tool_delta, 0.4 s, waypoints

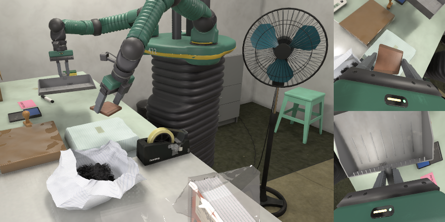R -518 408 1422, 6 99 -15, -93 0 -37, 22. L -223 386 999, -44 84 31, 59 0 81, 85. Base. Camera 572, 0 38 92, 100 1 0

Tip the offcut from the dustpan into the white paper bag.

R501500499500501500478 L499499500500500500490 B531616498
